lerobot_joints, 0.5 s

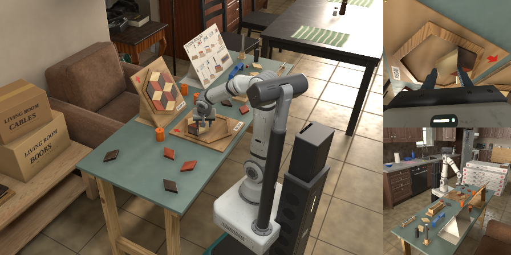R joints 1 -1 130 -28 37 65, 462 -74 64, 27 -29 -92, 72 69 0, 50. Torso joints 302. Base. Camera -551 1069 1179, 56 -58 -60, -72 -69 0
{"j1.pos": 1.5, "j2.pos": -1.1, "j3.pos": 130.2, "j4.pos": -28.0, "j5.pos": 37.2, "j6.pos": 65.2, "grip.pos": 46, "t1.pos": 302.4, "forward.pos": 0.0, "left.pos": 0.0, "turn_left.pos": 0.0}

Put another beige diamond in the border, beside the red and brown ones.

{"j1.pos": 1.5, "j2.pos": 0.0, "j3.pos": 130.1, "j4.pos": -28.2, "j5.pos": 36.9, "j6.pos": 65.5, "grip.pos": 37, "t1.pos": 302.5, "forward.pos": 0.0, "left.pos": 0.0, "turn_left.pos": 0.0}
